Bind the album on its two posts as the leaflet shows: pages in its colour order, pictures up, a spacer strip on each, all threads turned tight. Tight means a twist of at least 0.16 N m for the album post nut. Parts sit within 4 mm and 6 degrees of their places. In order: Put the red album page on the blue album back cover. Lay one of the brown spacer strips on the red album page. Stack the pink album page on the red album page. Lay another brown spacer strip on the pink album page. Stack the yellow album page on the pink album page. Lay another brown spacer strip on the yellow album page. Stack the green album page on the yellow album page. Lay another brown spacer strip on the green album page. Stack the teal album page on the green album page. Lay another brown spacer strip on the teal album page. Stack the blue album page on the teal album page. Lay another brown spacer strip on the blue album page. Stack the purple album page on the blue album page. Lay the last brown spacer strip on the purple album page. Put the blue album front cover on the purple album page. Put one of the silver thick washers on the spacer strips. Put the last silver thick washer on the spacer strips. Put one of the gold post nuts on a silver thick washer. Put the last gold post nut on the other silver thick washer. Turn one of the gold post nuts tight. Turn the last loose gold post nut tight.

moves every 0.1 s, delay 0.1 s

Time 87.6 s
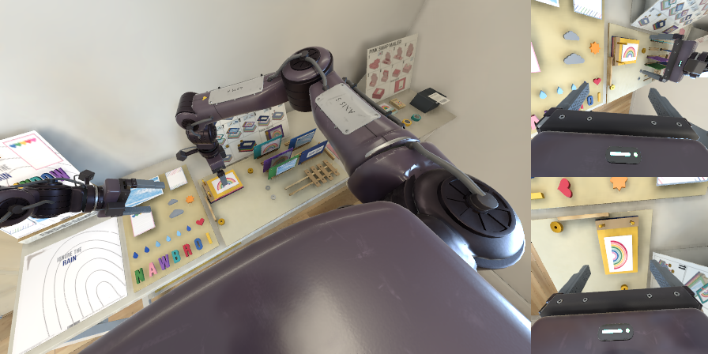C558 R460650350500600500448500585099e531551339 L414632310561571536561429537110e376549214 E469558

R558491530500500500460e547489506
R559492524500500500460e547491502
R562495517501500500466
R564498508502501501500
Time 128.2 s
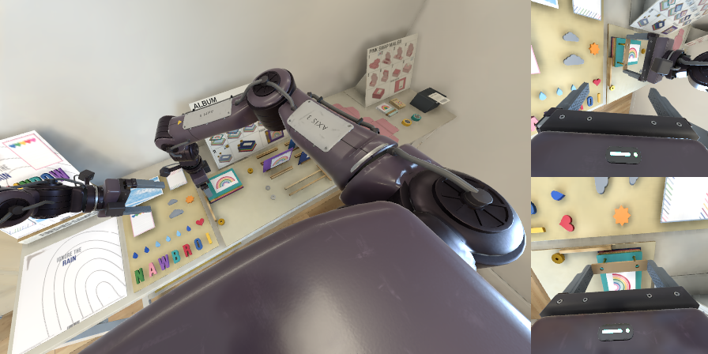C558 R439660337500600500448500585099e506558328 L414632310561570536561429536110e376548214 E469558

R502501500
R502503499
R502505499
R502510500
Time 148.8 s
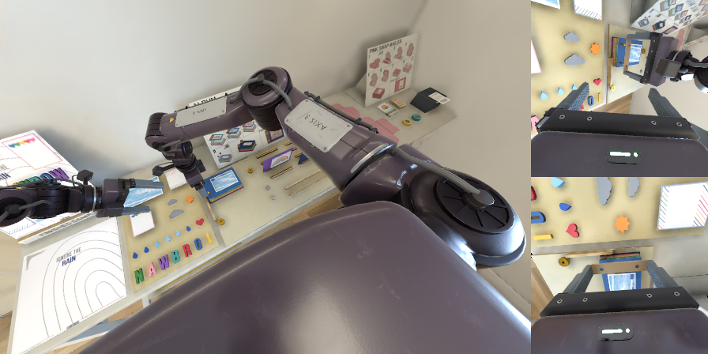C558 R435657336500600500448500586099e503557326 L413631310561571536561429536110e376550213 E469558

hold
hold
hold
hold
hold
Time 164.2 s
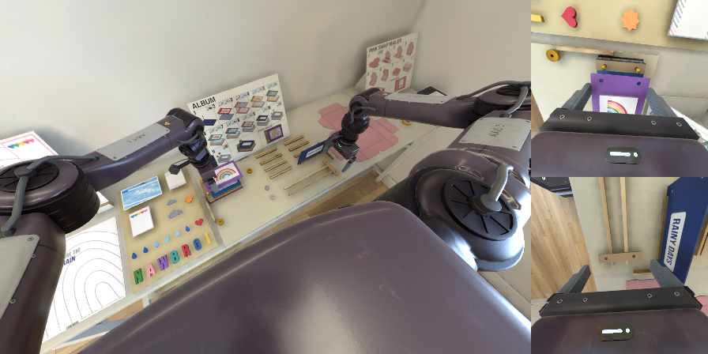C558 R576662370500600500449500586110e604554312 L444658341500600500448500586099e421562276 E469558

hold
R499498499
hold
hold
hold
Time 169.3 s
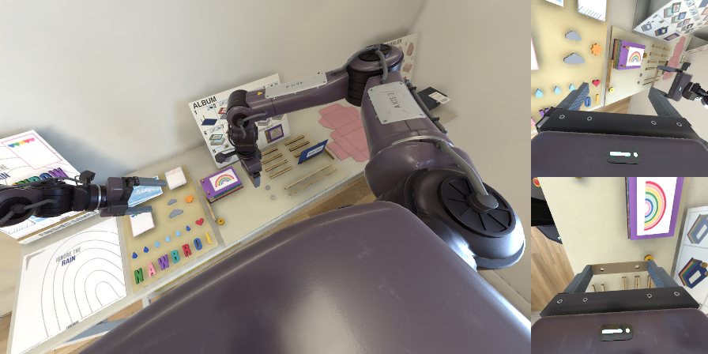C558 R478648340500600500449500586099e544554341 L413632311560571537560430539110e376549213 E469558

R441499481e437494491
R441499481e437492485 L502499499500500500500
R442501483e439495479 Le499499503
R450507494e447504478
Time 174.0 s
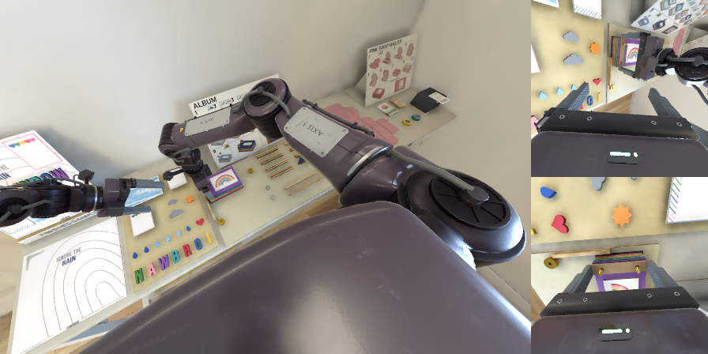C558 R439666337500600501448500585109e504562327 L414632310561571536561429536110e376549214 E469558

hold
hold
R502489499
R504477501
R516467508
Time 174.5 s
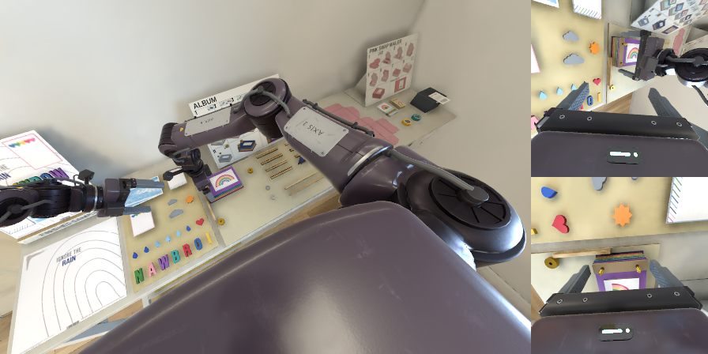C558 R439663337500600501448500585110e506559328 L414632310561571536561429536110e376549214 E469558

R531463516e529473519
R545471525
R555484530499500500460
R559491532499500500460
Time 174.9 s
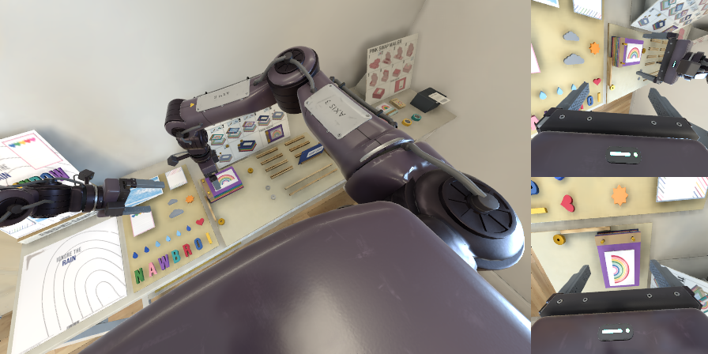C558 R454650346500600501448499585110e524550337 L414631310561571536561429536110e376549214 E469558

R559491533500500500460
R559491532e546491506
R560492529500500500460e544489502
R562494525500500500460
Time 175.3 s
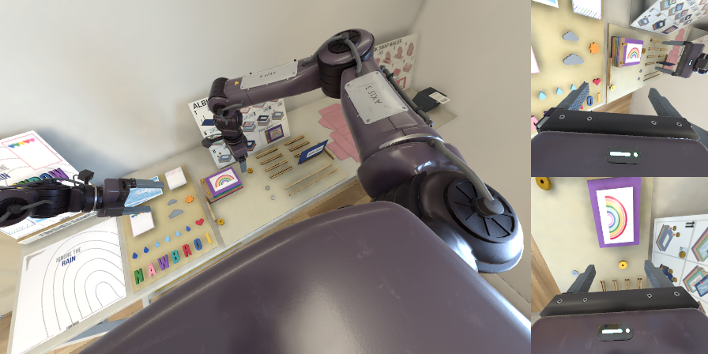C558 R476647359500600501448499585083e541546340 L414631310561571536561429536110e376549213 E469558

R564497521501500500468
R565499519502500501500
R565500517
R565500516501501500500e542500486
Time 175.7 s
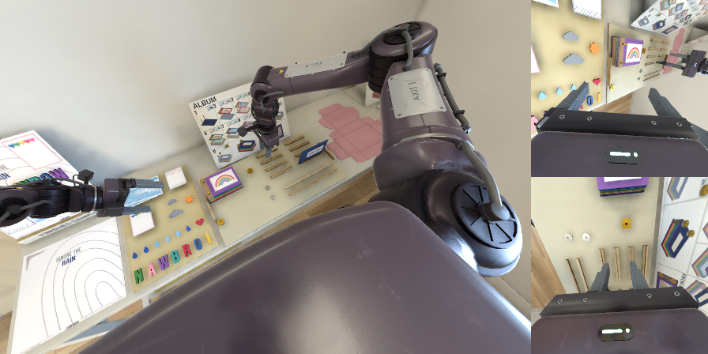C558 R506646370498600502448497585036e570545336 L414631310561571536561429536110e376549213 E469558

R564500517502501500500e541503483
R564500517502500501500e539509481
R564500516501500501500
R563499516
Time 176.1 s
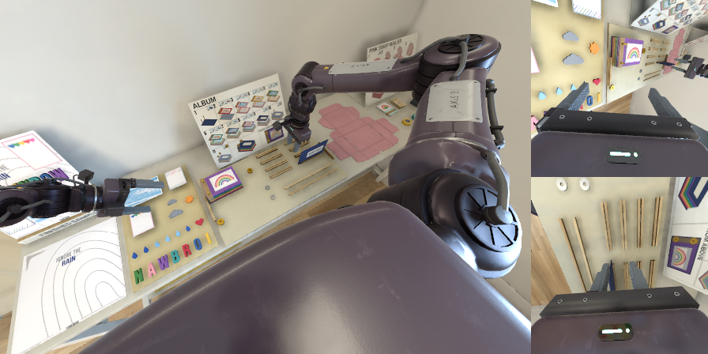C558 R535646378497600504448495586036e588547328 L413631310561571536561429536110e376549214 E469558

R559499515502500500500
R544499511
R527499506501501500500
R512499503
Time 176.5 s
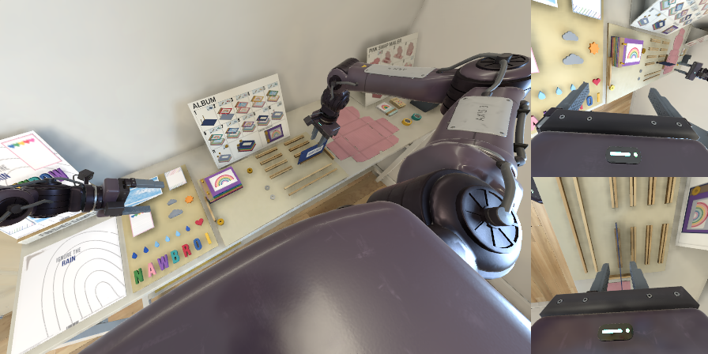C558 R557646385496600506449493586036e596549322 L413631310561571536561429536110e375549214 E469558

R503499500
hold
hold
hold
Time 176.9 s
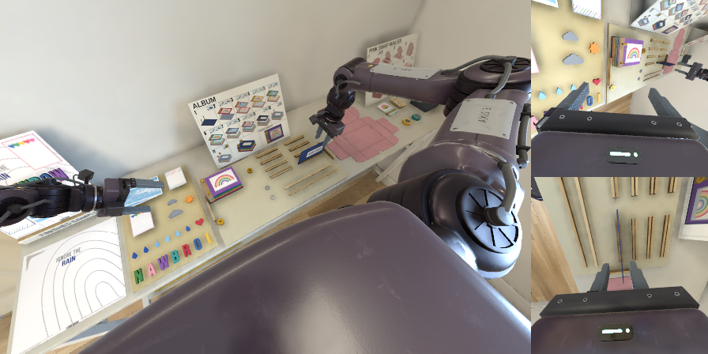C558 R559646385496600506449493586036e597549321 L413631310561571536561429536110e375549214 E469558

hold
R499499498
R497498498
hold
hold
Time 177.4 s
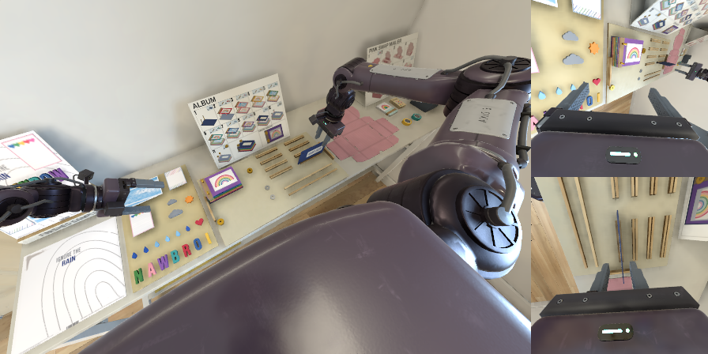C558 R558646385496600506449493586036e596549321 L413631310561571536561429536110e375549214 E469558

hold
R500504500499500500500
R499510501498500499500
R498518502498500498500
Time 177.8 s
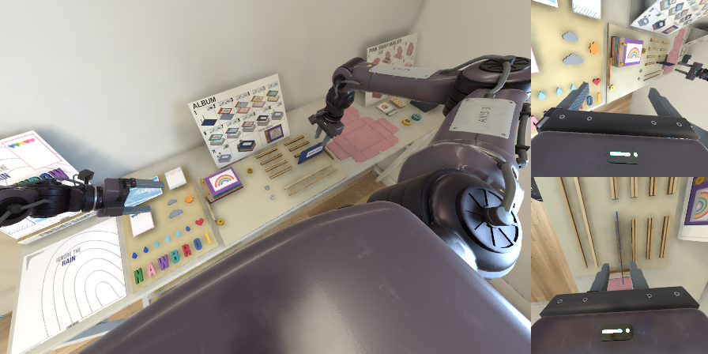C558 R558647386497600505449494586036e594549323 L413631310561571536561429536110e375549214 E469558

R497523503497500498500
R498520501
R499513499500500500464
R501506498
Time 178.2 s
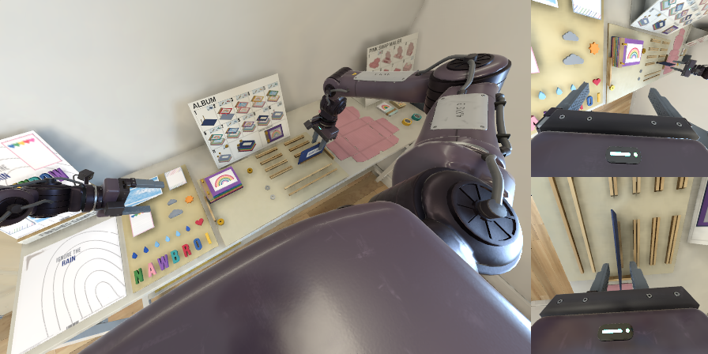C558 R557656387499600501449498586036e589551327 L413631310561571536561429537110e376549213 E469558

hold
hold
hold
hold
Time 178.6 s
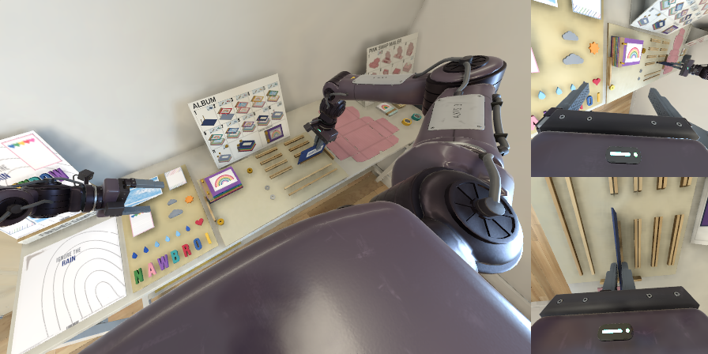C558 R557658387499600502449498586002e589552327 L413631310561571536561429536110e375549214 E469558

R500497499
R500490498
R500479498
R500461498
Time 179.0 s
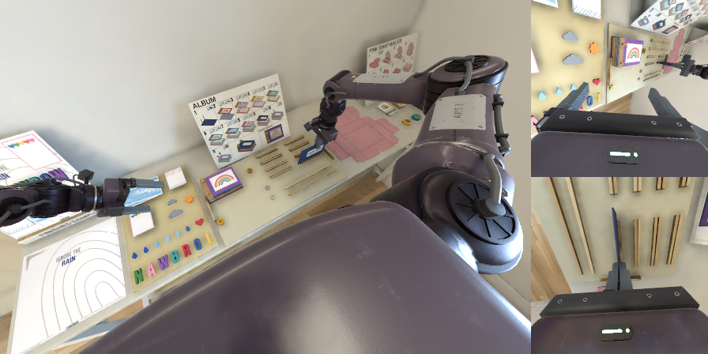C558 R557655386499600502449498586001e591550326 L413631310561571536561429536110e375549213 E469558

R499447497
R497442495498502500500 L504499500
R492446491496506500500 L509500504
R479467483492513501500 L518500510
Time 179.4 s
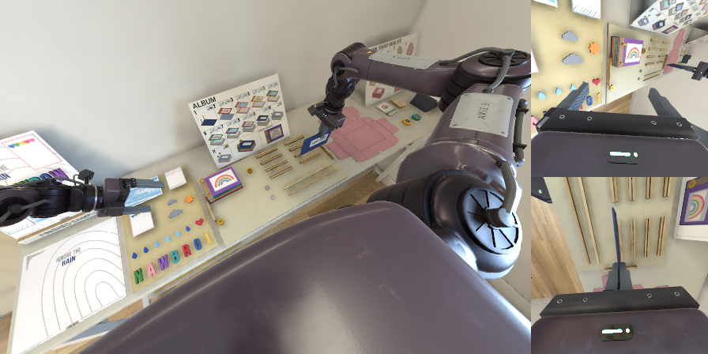C558 R556633386498600501451499587001e594546323 L415631311561571536561429536110e375549215 E469558

R468489475488519503500e485492511 L526500514
R464499471487522503500e483493512 L532500518
R463500470487523503500e485494510 L537499521
R463500470486523504500e488495508 L540499521
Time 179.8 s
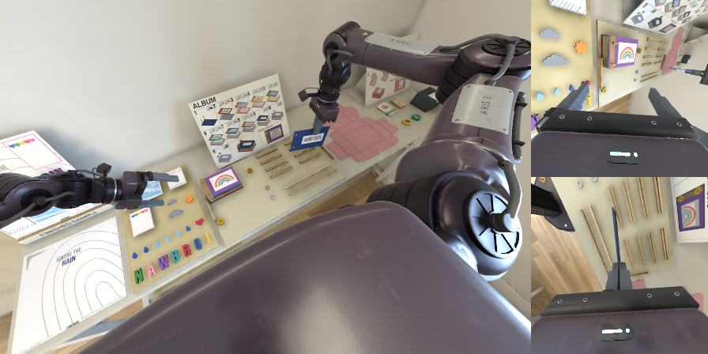C558 R545628377494599487474510596001e591544326 L425632317561571536561429537110e376550221 E469558

R464499470486523504500e490500507 L540498521
R463500471487523504500e493503505 L540499521
R462500471487522504500 L539499521
R462499471486522504500 L538499521
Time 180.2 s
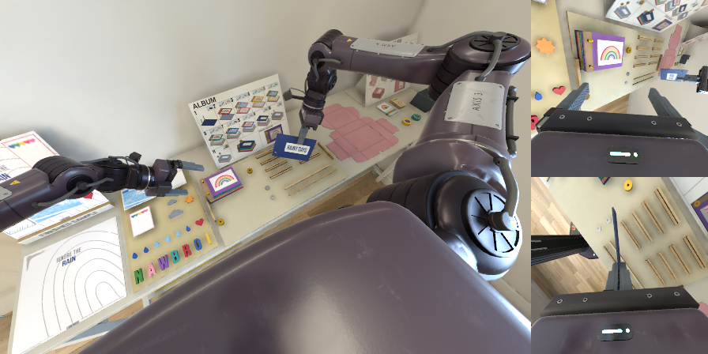C558 R527628363480593471510532594001e588544328 L444632328561571535561429537110e381552237 E469558

R462499472486523504500 L539499521
R462499473487523504500 L539499521e519504534
R462499473487523505500 L538499520e521503532
R462500473487523505500 L534499518501500500500e520505528
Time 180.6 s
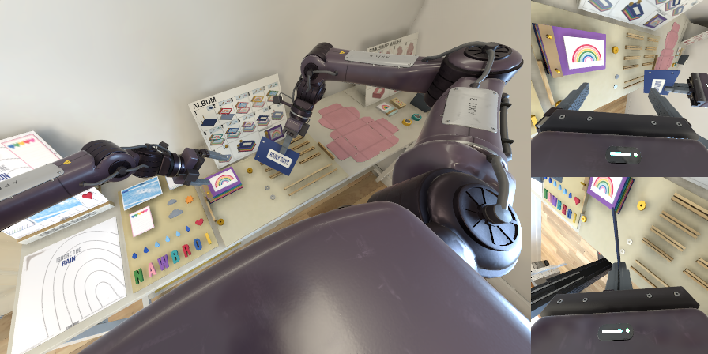C558 R510628351463585462538551577001e590549326 L462632338561571535561430537110e389554251 E469558

R462501474487523504500 L529499515e519504523
R462504476487522504500 L519498510e514502517
R464506479488521504500 L511498506e509504511
R474506485491516503500 L504500501e505502506
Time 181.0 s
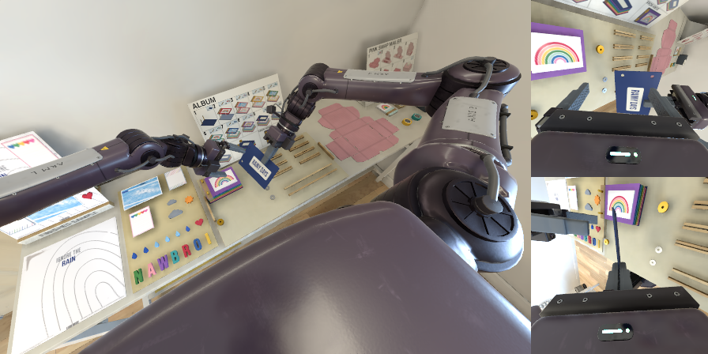C558 R494629340446575461557566549001e592554325 L472631345561571536561429536110e394555258 E469558

R483503491495510502500 L501499499e503500504
R492501495498505502500 Le502500503
hold
hold
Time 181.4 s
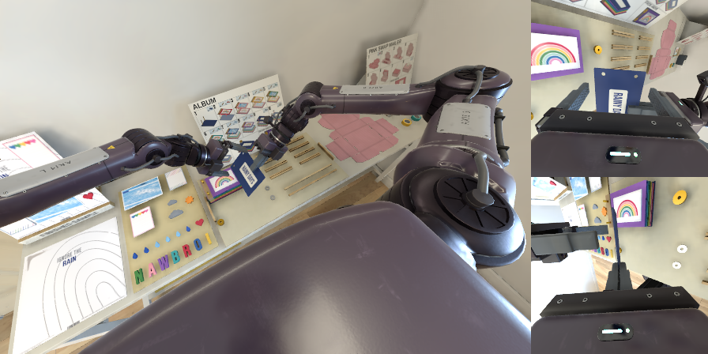C558 R488632337440571464561571536001e592555325 L474632346561571536561429536110e395556258 E469558

hold
R499499499
hold
L499499498
R499500499 L497499498
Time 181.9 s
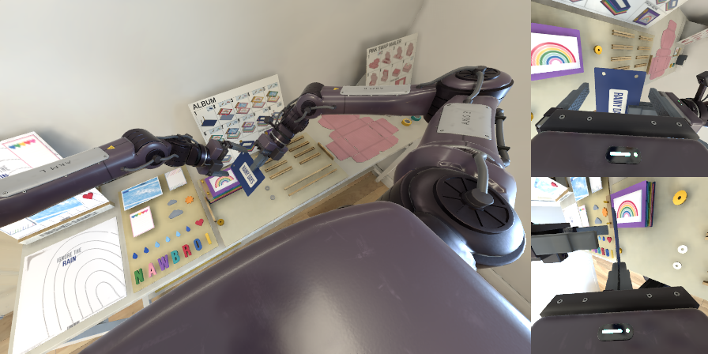C558 R488632337439571464561571536001e592555325 L473632346561571536561429536110e395556258 E469558

hold
L499499498
hold
hold
L504504502
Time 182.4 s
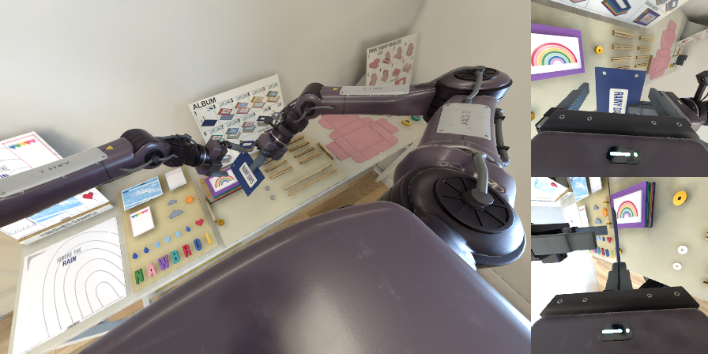C558 R488632337439571464561571536001e592555325 L473632345561571536561429536110e395556258 E469558

L508509505
L509511505
L508509505500499500478
L505506502
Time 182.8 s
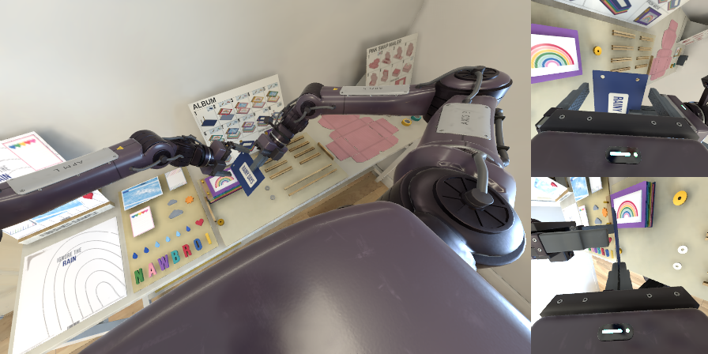C558 R488632337439571464561571536001e592555325 L476636348561571536561429536110e398559261 E469558

hold
hold
hold
hold
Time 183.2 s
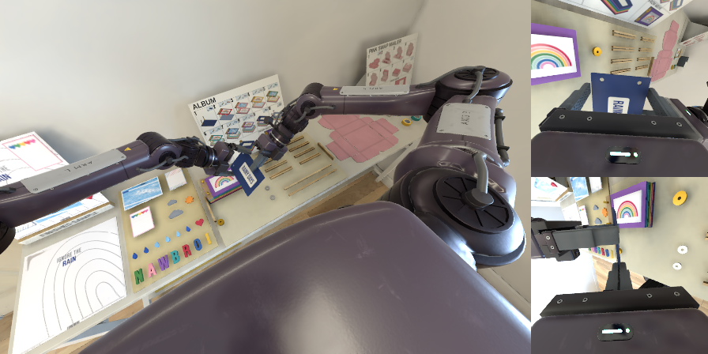C558 R488632337439571464561571537001e592555325 L477637348561571536560429537099e399559261 E469558

R500499499500501500531
hold
hold
hold
hold
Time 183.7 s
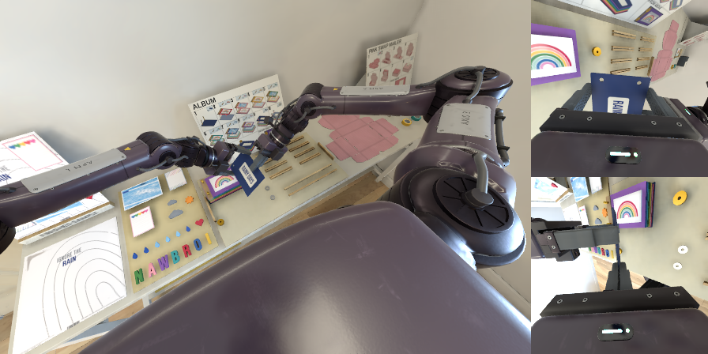C558 R488632337439571464561571536013e592555325 L477637349561571536561429537099e399559262 E469558

hold
R501498499
R505493501
R510487505501499500500
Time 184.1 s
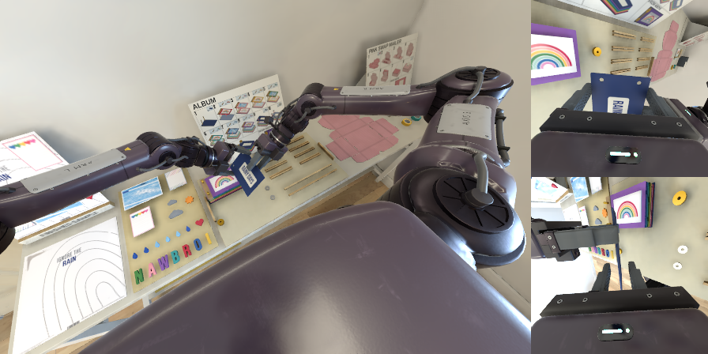C558 R488632338439571464561571536032e592555324 L477637349561571536560429537099e399559261 E469558

R516482511504494499500
R517481515507487498500
R506494514511480496500
R494508511514474495500
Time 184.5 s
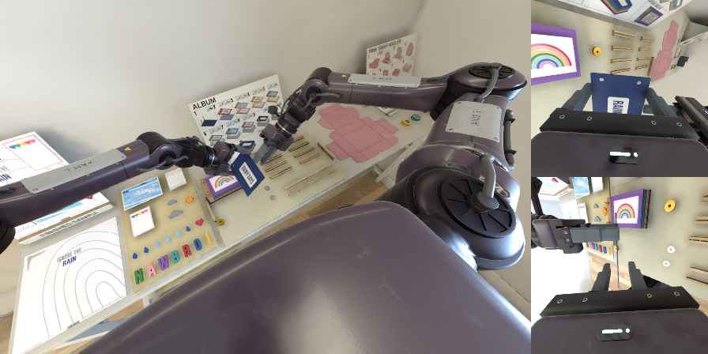C558 R494625344445575463556566549032e590552326 L477637349561571536560429537099e398559262 E469558

R488515510516471495500
R488515511517471495500 L499499498
R490515510517471495500
R490514511517471496500
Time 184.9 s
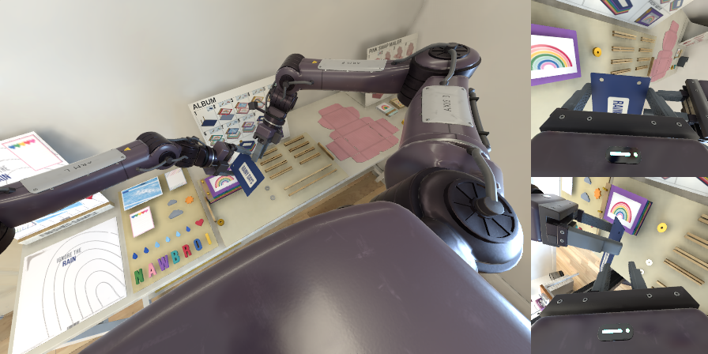C559 R491630348465585462535550579033e577549334 L477638348560571536561430537099e399559261 E469558

R489517511517472496500e455489511
R488519513518473495500
R486520514519473495500 L507489499500498495500
R484518512518472496500 L499495499496491497500
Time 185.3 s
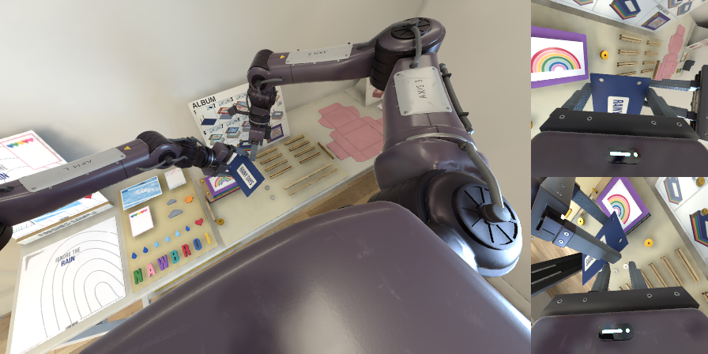C558 R487634354485595472498528596032e560542338 L475638348558573536562432538099e399558261 E469558

R486517513517473496500 L494500496491484500500
R487516514516476497500 L488503495487478502500
R491513510513482498500 L483505496486473502500e503497503
R495506505508489498500 L477511495483469505500
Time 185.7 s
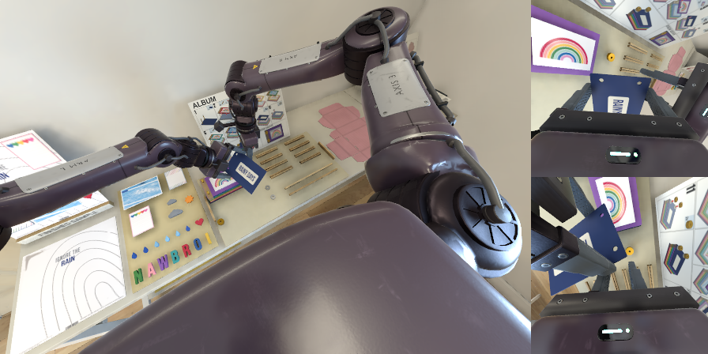C558 R481642361498600495456504589032e545540339 L470639348545580539547441566099e399558261 E469558

R498502502504495499500 L477511495482469505500
L477511495482469505500
L478511494483470505500
L478510493483470505500
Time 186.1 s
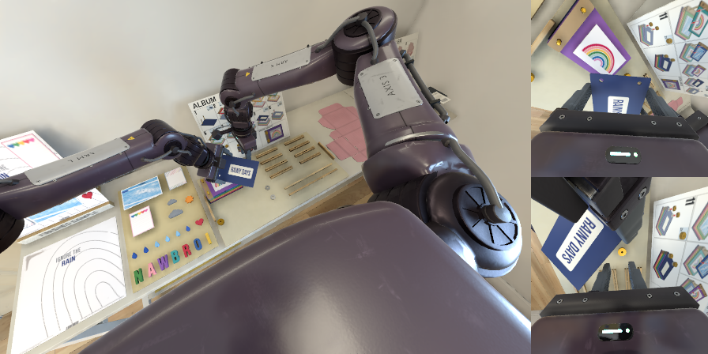C558 R480644362500600500449500586032e543540339 L460645346522592532511465593099e404559266 E469558

R500499498500500500503 L477510493482469505500
L473510495482467506500
L473509496484465506500e532502519
L474510496485466506500e534500516
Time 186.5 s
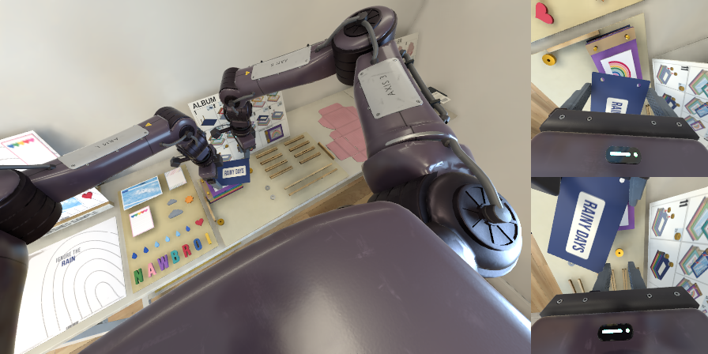C558 R478643363498600502450498586030e543540339 L453650342507599512475491596102e415560273 E469558

L477514498490474505500e529503513
R504500494 L486516499496484502500
L496513497
L498507497
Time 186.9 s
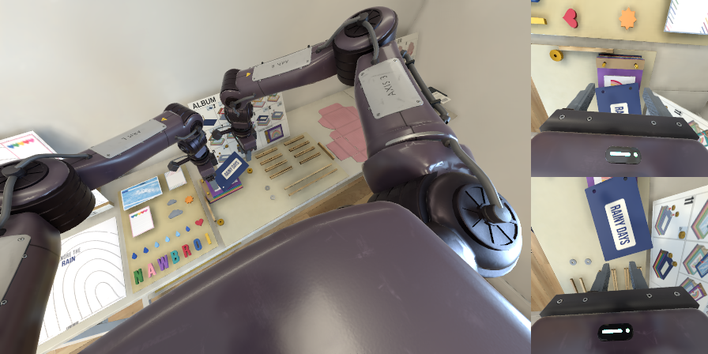C559 R480644362499600500449499586035e543540339 L445657341500600500449500586088e421562275 E469558

hold
hold
hold
L500499498500505500522
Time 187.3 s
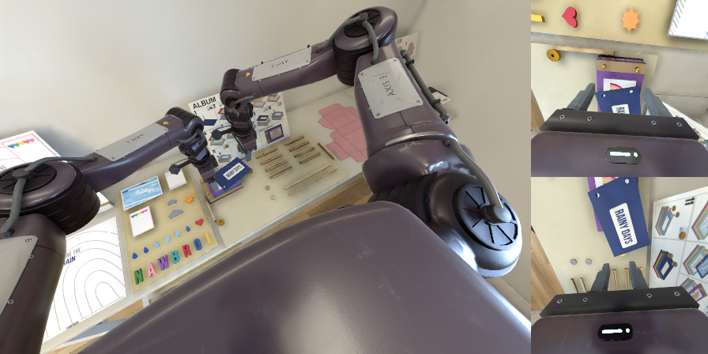C558 R480644362500600500449500586035e543540339 L445658341500600500448500586088e422562275 E469558

L500499499501511500500
L501499499501515501500
L501500499501517501500
L502500499501519501500
